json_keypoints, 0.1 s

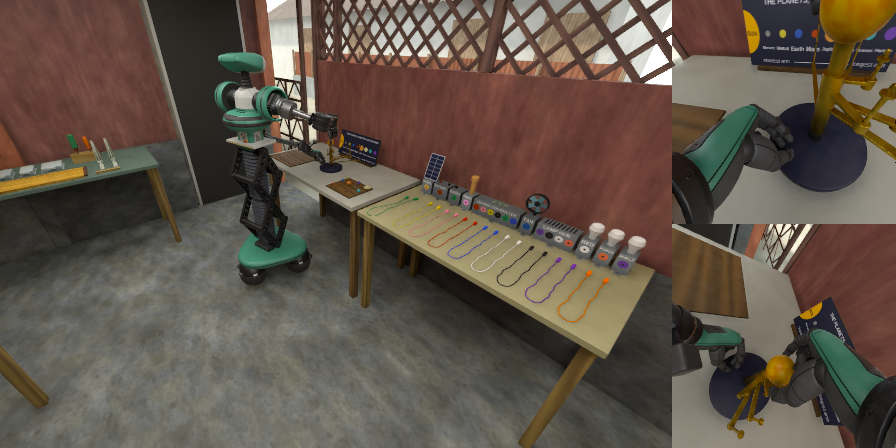R 479 -258 1010, 0 -1 -100, 78 62 -1, 34, tips 14 13 125, 15 80 125, 6 44 71, -10 40 61, -21 39 57. L 453 -198 841, 13 -52 -85, -97 -26 0, 6, tips 15 -36 124, 24 -57 125, 6 -58 125, -10 -41 66, -22 -39 60. Base. Camera -1255 -1616 1659, 68 51 -53, 60 -80 -1
{"right": {"points": [479.8, -256.9, 1129.9, 458.1, -274.3, 1010.1, 500.3, -240.9, 1009.7], "thumb": [14.1, 13.0, 124.5], "index": [15.1, 80.1, 125.4], "middle": [6.4, 43.5, 70.6], "ring": [-9.6, 39.7, 61.4], "little": [-21.2, 39.5, 56.5]}, "left": {"points": [436.8, -136.3, 942.1, 440.2, -201.6, 840.6, 465.6, -194.9, 840.5], "thumb": [14.8, -36.2, 124.3], "index": [23.8, -57.3, 125.4], "middle": [6.3, -57.6, 125.3], "ring": [-9.8, -40.7, 66.2], "little": [-21.6, -39.2, 59.6]}, "base": [0.0, 0.0, 0.000]}

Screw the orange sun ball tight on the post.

{"right": {"points": [482.4, -258.5, 1129.6, 469.6, -280.8, 1009.6, 494.8, -235.8, 1009.6], "thumb": [15.1, 16.0, 124.5], "index": [15.1, 78.1, 125.4], "middle": [6.4, 43.5, 74.6], "ring": [-9.6, 39.7, 66.4], "little": [-20.7, 39.1, 58.7]}, "left": {"points": [438.3, -134.5, 930.5, 436.8, -200.3, 828.7, 469.6, -191.4, 828.2], "thumb": [15.3, -36.1, 125.0], "index": [24.1, -57.0, 126.0], "middle": [7.2, -72.7, 132.2], "ring": [-9.8, -40.7, 66.3], "little": [-21.2, -39.2, 60.1]}, "base": [-0.2, 0.1, 0.000]}
